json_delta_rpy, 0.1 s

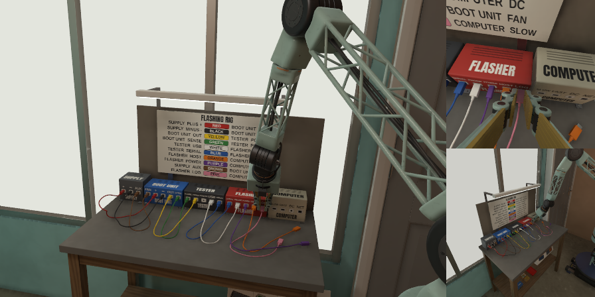R 433 -744 74, 1 -58 -82, -100 0 -1, 16. Camera 386 554 694, 16 -94 -28, -98 -18 4

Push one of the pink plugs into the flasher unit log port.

{"arm": {"position": {"x": 0.3, "y": 0.4, "z": -0.5}, "rotation": {"roll": 0.1, "pitch": -0.2, "yaw": -0.1}, "grip": 0.15}}
